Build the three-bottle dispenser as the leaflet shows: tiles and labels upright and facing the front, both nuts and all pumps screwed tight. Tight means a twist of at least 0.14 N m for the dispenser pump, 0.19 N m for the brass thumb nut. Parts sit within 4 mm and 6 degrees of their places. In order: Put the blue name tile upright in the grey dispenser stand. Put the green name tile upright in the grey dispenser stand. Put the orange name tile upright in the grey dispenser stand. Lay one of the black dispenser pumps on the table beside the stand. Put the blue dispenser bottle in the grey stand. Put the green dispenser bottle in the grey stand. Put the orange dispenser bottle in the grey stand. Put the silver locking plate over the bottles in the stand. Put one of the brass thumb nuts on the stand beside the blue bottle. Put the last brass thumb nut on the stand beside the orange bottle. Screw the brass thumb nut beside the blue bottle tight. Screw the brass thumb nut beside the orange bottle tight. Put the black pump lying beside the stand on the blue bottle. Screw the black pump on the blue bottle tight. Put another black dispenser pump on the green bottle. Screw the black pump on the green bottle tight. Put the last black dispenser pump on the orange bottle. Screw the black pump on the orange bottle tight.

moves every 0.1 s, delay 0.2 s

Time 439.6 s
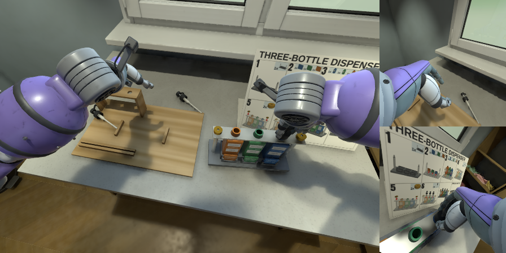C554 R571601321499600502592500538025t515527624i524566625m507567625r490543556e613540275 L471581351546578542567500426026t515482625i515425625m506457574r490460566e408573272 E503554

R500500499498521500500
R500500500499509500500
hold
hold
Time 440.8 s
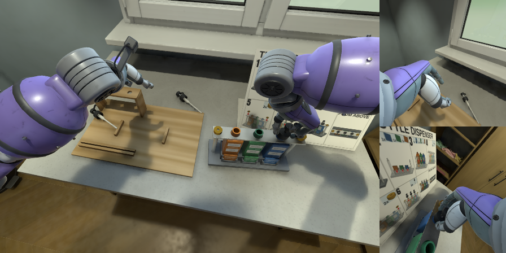C554 R571600321500600500599500487029t515525625i525568626m506569625r490543556e605532285 L471581351546578542567500426026t515482625i515425625m506457574r490460566e408573272 E503554

R500485500500461500500t500497500i499503500r500499505e517484483
R500492500500451500500r500499505e524486474
R500497500500446500500r500499505e529490465
R500499500500444500500r500499505
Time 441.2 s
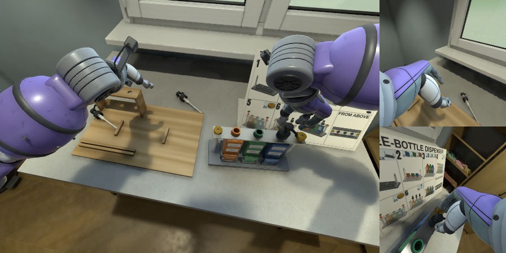C554 R571591321500600500598500519037t515521625i524573626m506573625r490542559e610527281 L471581351547578542567500426026t515482625i515425625m506457574r490460566e408573272 E503554

R500500500500444501500r500499504
R500500499500445501500
R500500499500446501500e522501448
R500500500500447501500
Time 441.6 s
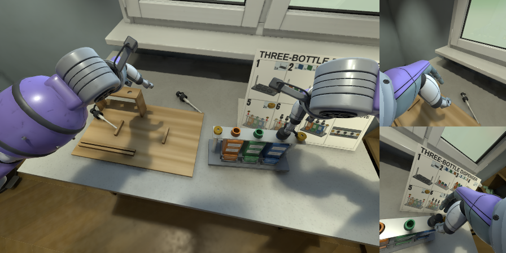C554 R571591321500600499554500584038t515520625i523573626m506573625r490541565e622524264 L471581351547578542567500426026t515482625i515425625m506457574r490460566e408573272 E503554

R500500501500452501500
R501500501501457501500
R501500501500460502500
R501500501500461502500
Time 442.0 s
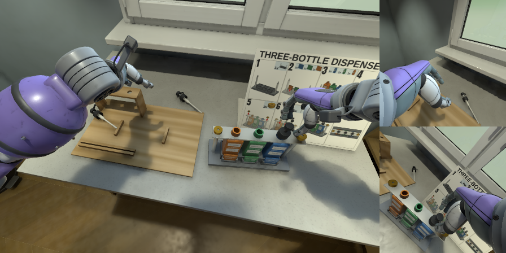C554 R571590320502600499480502598038t515520625i523573626m506573625r490540566e629525246 L471581351547578542567500426026t515482625i515425625m506457574r490460566e408573272 E503554

R501499502500462501500
R501500501500461501500
R500500501500457500500
R500499501500454501500
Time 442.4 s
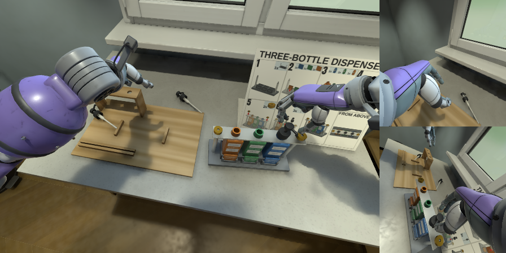C554 R571590320501600499430501572038t515520625i523573626m506573625r490540566e629525245 L471581351546578542567500426026t515482625i515425625m506457574r490460566e408573272 E503554

R499499501500451501500
R499500500500447500500
R500501500500445500500
R500500500499443500500
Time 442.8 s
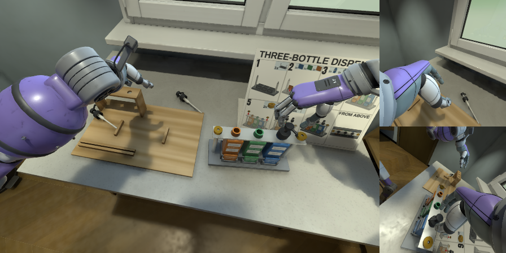C554 R572590321500600500401500514038t515520625i523573626m506573625r490540566e626526256 L471581351546578542567500426026t515482625i515425625m506457574r490460566e408573272 E503554

R500500500499443500500e471500543
R500501500500445499500e470494539
R500505500500452499500
R500510500500464498500
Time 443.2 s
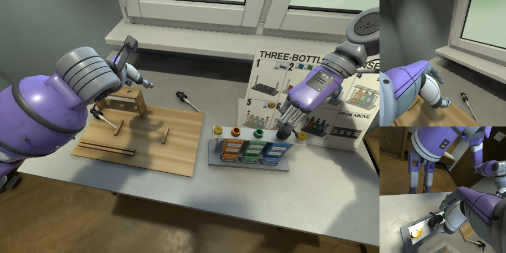C554 R571590320499600500422499438038t515520625i523573626m506573625r490540566e615527274 L471581351546578542567500426026t515482625i515425625m506457574r490460566e408573272 E503554

R501516500500479499500e488504512
R501521500500491499500e492505508
R500521500
R500516500
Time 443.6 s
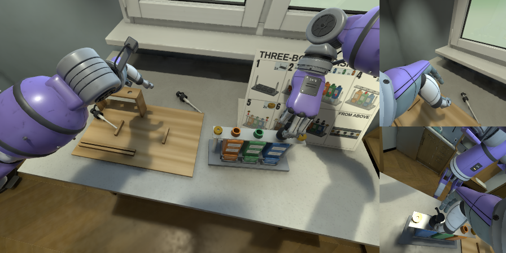C554 R571594321499600500466500406038t515520625i523573626m506573625r490540566e607528283 L471582351546578542567500426026t515482625i515425625m506457574r490460566e408573272 E503554

R500509500
hold
hold
Rt500502500i500498500m500498500
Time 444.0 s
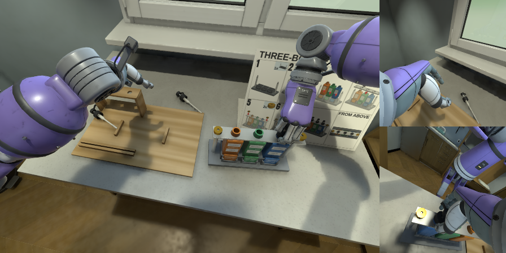C554 R571601321500600500468500405038t515520625i523573626m506573625r490540566e606530284 L471581351546578542567500426026t515482625i515425625m506457574r490460566e408573272 E503554

Rt500506500i500495500m500495500
Ri500495500m500495500
Rt500505500i500494500m500495500
Rt500500499i500494500m500495500
Ri500497500m500495500
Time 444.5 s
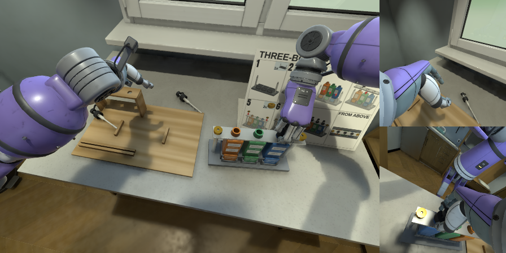C554 R571601321500600500468500405030t515524625i523569626m506569625r490540566e606530284 L471581351546578542567500426026t515482625i515425625m506457574r490460566e408573272 E503554

Rt500507499i500498499m500498499
Rt501515497i500497498m500498498r500500498
R500500500500501500500t502520495i499494498m500495497r500500497
R500500500500510500500t502517496i499492498m499493497
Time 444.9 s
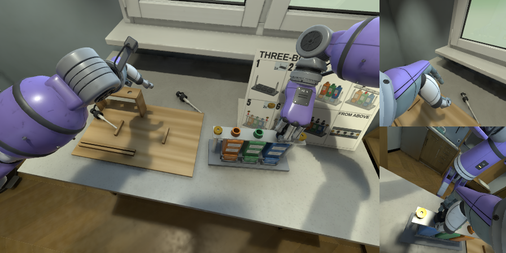C554 R571601321500600500468500405027t515523624i524565626m506566626r490540566e606530284 L471581351546578542567500426026t515482625i515425625m506457574r490460566e408573272 E503554

R500500500500522500500r500500497
R501500500500535500500r500500497
R501500500500546500500e524499473
R500500500500551500500r500500497
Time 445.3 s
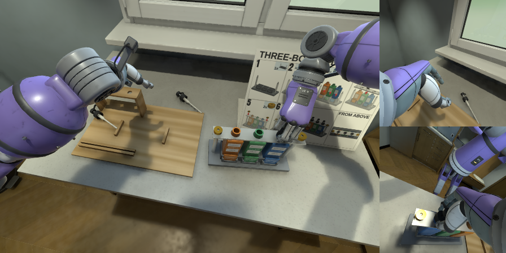C554 R571601321500600500453500411025t515527624i524566625m506567625r490541562e608531282 L471581351547578542567500426026t515482625i515425625m506457574r490460566e408573271 E503554

R500500500501552500500
R500500499501554501500e527496458
R501500499501554501500r500501498
R501500500501551501500
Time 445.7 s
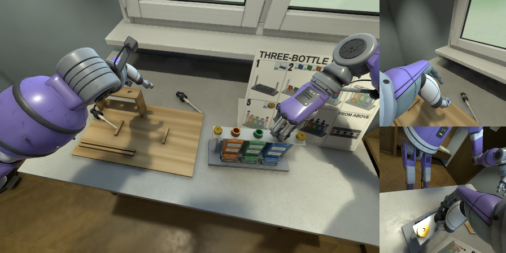C554 R571602321501600499407501463025t514527624i524566625m506567625r490541559e618531270 L471581351547578542567500426026t515482625i515425625m506457574r490460566e408573271 E503554

R500500500500548500500
R500500500500544500500i498492498r500501499
R500500500501538500500e507494479
R500500499501535500500
